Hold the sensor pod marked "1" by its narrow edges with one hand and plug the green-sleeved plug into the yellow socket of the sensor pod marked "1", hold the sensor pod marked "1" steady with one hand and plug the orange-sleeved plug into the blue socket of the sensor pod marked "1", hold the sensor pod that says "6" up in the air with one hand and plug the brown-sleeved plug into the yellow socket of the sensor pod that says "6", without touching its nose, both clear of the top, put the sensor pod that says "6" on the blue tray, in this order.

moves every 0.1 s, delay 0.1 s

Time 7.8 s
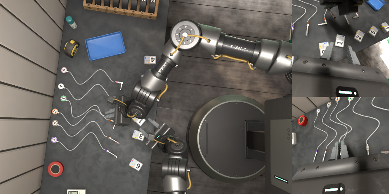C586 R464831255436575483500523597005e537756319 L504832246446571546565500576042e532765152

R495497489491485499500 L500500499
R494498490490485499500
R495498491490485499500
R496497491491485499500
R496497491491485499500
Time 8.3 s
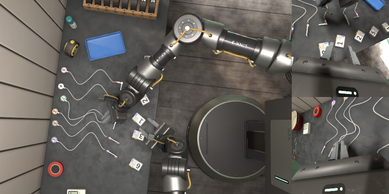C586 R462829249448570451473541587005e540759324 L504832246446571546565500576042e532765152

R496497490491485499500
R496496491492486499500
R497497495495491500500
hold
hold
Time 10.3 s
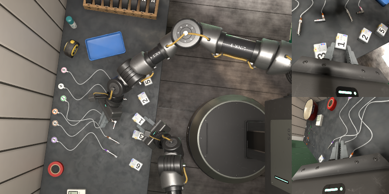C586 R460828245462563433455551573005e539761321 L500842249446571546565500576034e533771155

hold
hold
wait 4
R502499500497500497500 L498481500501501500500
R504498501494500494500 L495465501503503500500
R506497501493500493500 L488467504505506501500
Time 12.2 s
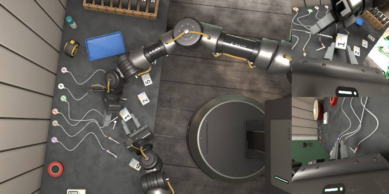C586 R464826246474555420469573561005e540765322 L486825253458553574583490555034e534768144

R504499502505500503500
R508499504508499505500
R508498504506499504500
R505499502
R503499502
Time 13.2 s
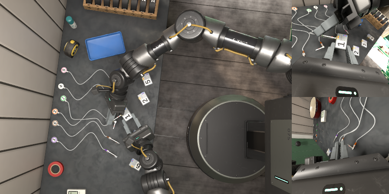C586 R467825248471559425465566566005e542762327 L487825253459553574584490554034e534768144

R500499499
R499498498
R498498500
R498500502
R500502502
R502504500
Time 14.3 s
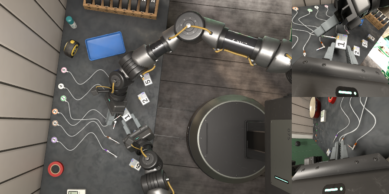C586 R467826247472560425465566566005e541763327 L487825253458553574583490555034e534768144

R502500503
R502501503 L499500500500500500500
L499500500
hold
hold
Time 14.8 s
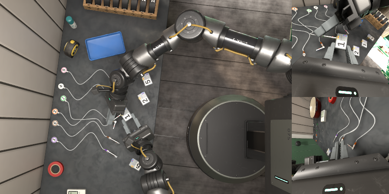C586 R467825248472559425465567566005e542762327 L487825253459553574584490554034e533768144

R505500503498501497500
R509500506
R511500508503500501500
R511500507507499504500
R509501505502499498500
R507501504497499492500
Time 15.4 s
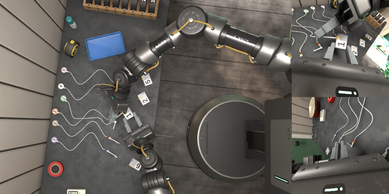C586 R470826250469561427464564568005e543762331 L488824255461552576585489551034e534768144

R505501505501500496500
R504500506507501502500e501487506
R504499505504500501500
R504498502497498498500
R500498499496497498500
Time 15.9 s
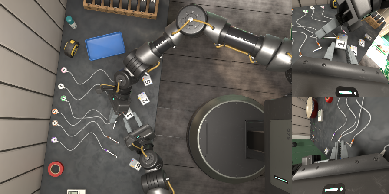C586 R470826250469563428466563570005e543760331 L488824255461552576585489551034e533768144

R496498498498498499500
R495498497499498500500
R497497498
hold
R499498501
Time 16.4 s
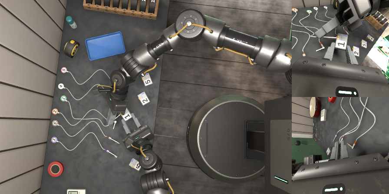C586 R468825248472560425464566566005e542761328 L486825253458552574584490554034e533768144

hold
R500499501
hold
R501499500502500501500
R501499501505500503500
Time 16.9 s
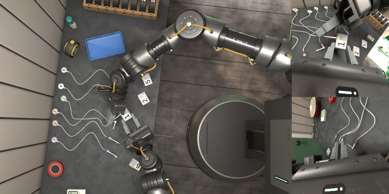C586 R468825248472560425464566566005e542761328 L486825253458552574584490554034e534768144

R502499501507499504500
R502499502508499504500
R504500503
R507500505500501498500
R509501507501502498500
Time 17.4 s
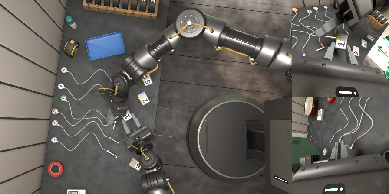C586 R468825248468565431460557572005e541758328 L487825253459552575584490553034e534768144

R510500508507502503500
R510500506506500503500
R509500503497496496500
R508502502497496493500
R505502504506499497500
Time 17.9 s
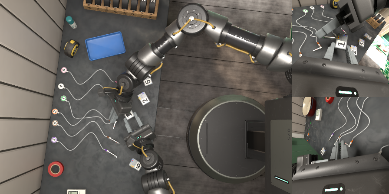C586 R471825250468565431460556572005e543758331 L489824254462552576586489551034e534768144

R505501504508500499500
R505499503501500499500
R503498501496499498500
R498498499496498499500
R496498498
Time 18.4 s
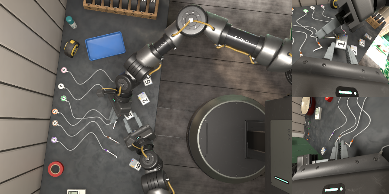C586 R470825249467566433460555573005e542758330 L488824254461552576585489552034e533768144

R496498497500499500500
hold
R500498500500500500500
hold
hold
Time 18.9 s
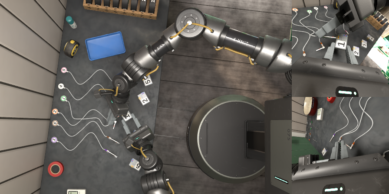C586 R468825248468565432459555572005e541758328 L487825253458552574584490554034e534768144

hold
R499499499
R499500499
R499500499
hold
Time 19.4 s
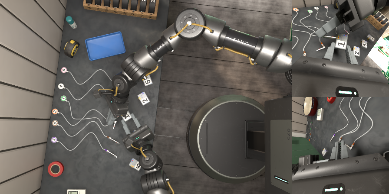C586 R468825248468565432459555572005e541758328 L486825253458553574583490554034e534768144

R500499500
hold
R501499501500500499500
R506500503498501497500
R510500507498502496500
R511501509504503499500
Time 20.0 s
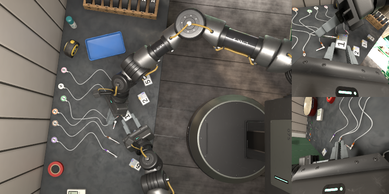C586 R468825249468565431461557572006e542759329 L487825253459553575584490553034e534768144

R511502509509502502500
R509500505502500501500
R507499501493497497500
R507501501499495497500
R507504502509495498500
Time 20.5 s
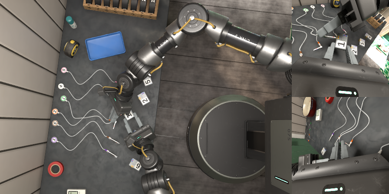C586 R470825250467564431461557572006e543758332 L489825254461553576585489551034e534768144

R506502501506498498500
R504500501497501498500
R500500499495501498500
R496500498497499499500
R496499496
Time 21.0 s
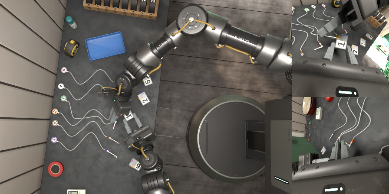C586 R470825250467566433460555573006e542758331 L488825253460553575584489552034e534768144

R497499495
hold
hold
hold
hold
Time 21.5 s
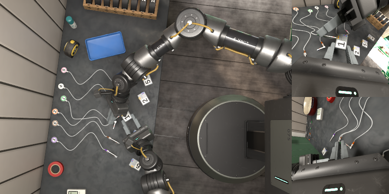C586 R468825248468566432459555572006e541758328 L487825253458553574583490554034e534768144

R501499500503500502500
R502499501506500503500
R505500503503500500500
R509501506499501497500
R511502507503500501500
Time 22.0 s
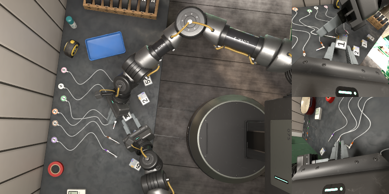C586 R469825249467568435458551575006e542757330 L487825253459553575584489553034e534768144

R511501506508499504500
R510502504503499498500
R508503503496499491500
R506503503500500495500
R505502504508501502500e500489501
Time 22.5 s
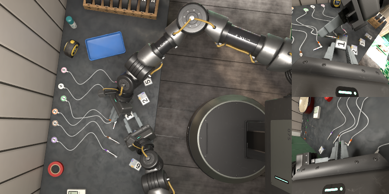C586 R471825251467569436458551576006e542756331 L489825254461553576585489552034e533768144

R505501502505500502500e501492502
R505500500497499498500e502500503
R501500497495498497500
R496500496497497499500
R496499495
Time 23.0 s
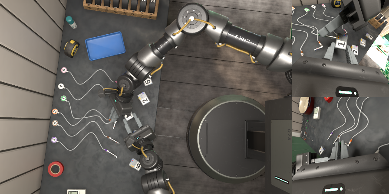C586 R470825250466569436457549576006e542755330 L488825253460553575584489553034e534768144

R497499496
R499499497
R500499498
hold
hold
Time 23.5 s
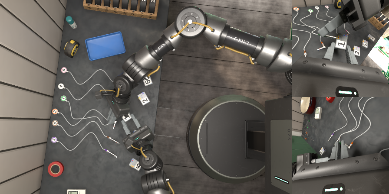C586 R469824249467568435456550575006e541755328 L486825253458553573583490555034e534768144

R505501503498501498500
R509502506497502496500
R512503508502501500500
R513502507508499504500
R511503505503498498500
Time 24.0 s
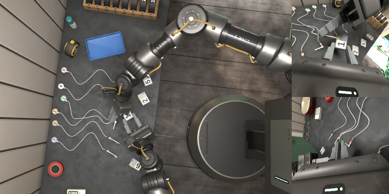C586 R471825251464568436457549576006e543755332 L488825254461553575585489552034e534768144

R508504503497499491500
R506504503501500495500
R505503504508501501500
R506501503504500501500
R506500500497498498500
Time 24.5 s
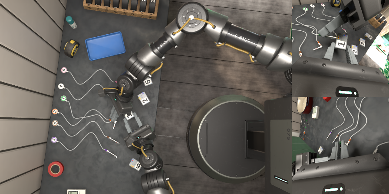C586 R471825252464571440459545579006e542754331 L488825254461553576585488551034e534768144

R500500497496497497500
R495500494498497499500
R494499494499498500500
R496498495499499501500
hold
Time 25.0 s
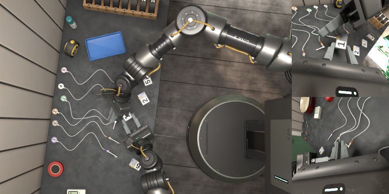C586 R469825250467569435456550575006e541755329 L486825253458553574583490555034e534768144

hold
R500500499
hold
R501501499
R505501503500501499500
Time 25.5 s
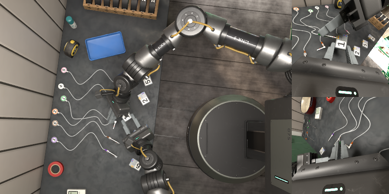C586 R469824249466568435456550575006e541755329 L486825253458553573583490555034e534768144

R509502507501502498500
R511503508502502498500
R512504508502501497500
hold
R507503504
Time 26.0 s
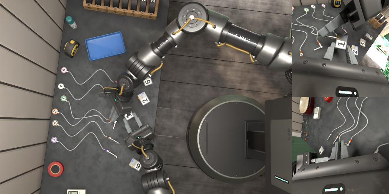C586 R471825252465569437459549577006e543755332 L489825254461553575585489552034e534768144

hold
hold
R506502504498501498500
R505501504496503498500
R506501505501502502500
R507500505506501505500
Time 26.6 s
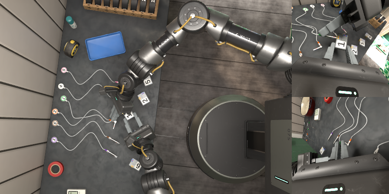C586 R471825252463567436461552576006e544757334 L488825254461553575585489552034e534768144

R506501505502502500500
R506503504496502493500
R505504503498499494500
R505503502503496499500
hold
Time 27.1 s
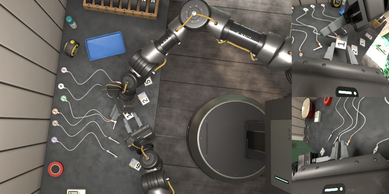C586 R472825253461567437462551577006e544757335 L488825254461553575585489552034e533768145

hold
hold
hold
R499501498501498499500
R494499494500497500500 L492499495
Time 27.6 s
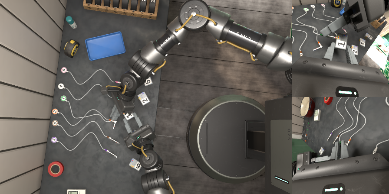C586 R472824252461567437460550577006e544756334 L488825254461553575585489552034e534768144

R494498493500497500500
R496499495499498501500
R498499498
hold
hold
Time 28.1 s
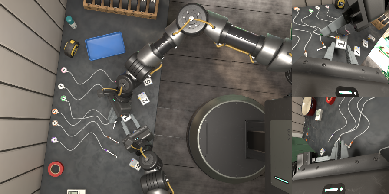C586 R469824250463567435457550575006e542757331 L486825252457553573583490555034e534768144

hold
R500500500500501500500
R502500501501501500516
R502500502
hold
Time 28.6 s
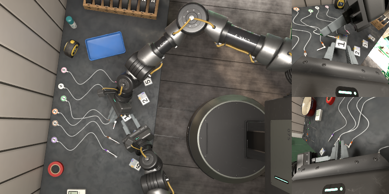C586 R470824251463567436458549576006e543756332 L486825253458553574583490555034e534768144

hold
R501499501
R504493506
R507487512500501499500 L499500498499501501500
R508488515503505498500 L490501487495504504500
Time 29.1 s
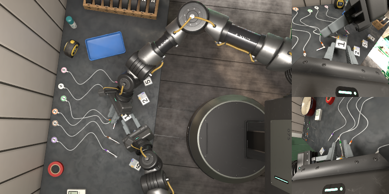C586 R471822252463567436458549576022e544754335 L486825253458553574583490554034e534768144

R506493511506509497500 L479503475490508507500
R501502503509511496500 L474504469487510508500
R497510496511513495503 L473504468486510508500
R496513493512514494500e485489472 L473504467486509508500
R496513494511514494503e484490467 L473504468486509508500e497479502
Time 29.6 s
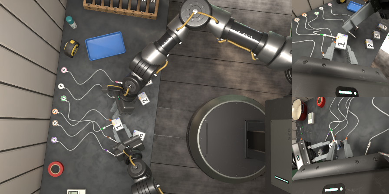C586 R472822255457578454477540589025e541749329 L475827239462562568591511541034e532758142

R496512495511514495500 L474504469486510508500
R497512495511515495500 L476502472487509508500
R497513495512515495500 L485502482492505505500
R497512494512514495500 L494500493
R498512494512514495500
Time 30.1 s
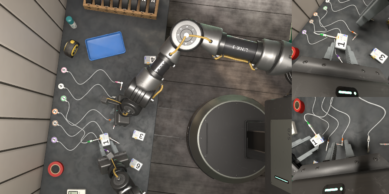C586 R470829252457589483505522598026e534747309 L464829226463571560593528524034e531752144

R498512495511514495500
R498512495511514495500
R499511495511514495500
R500506496507509497500
hold
